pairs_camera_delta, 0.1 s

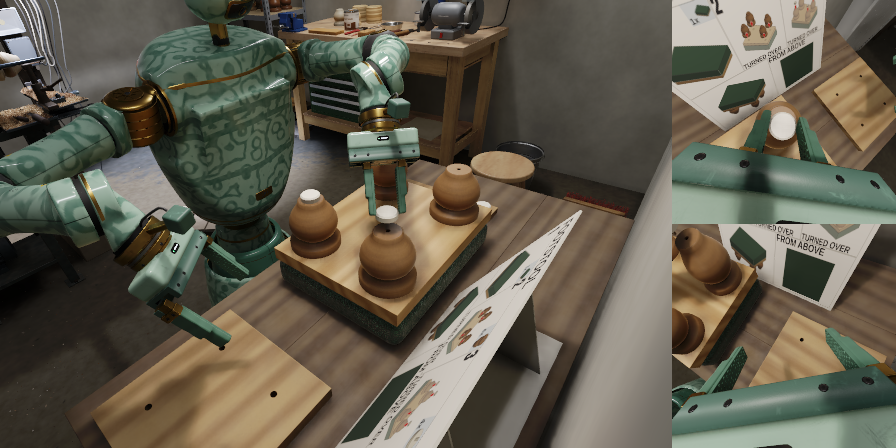R -148 108 538, 67 61 43, -1 58 -81, 110. L 82 -27 624, 7 100 -5, -100 7 3, 36. Base. Camera 568, -7 -81 -58

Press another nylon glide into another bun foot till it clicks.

R: position x=+0 y=+0 z=+0 | L: position x=+1 y=+12 z=-4 rotation rx=-0.3 ry=+0.0 rz=-0.2 grip=-10 | base forward=+0 left=+0 turn_left=+0.0
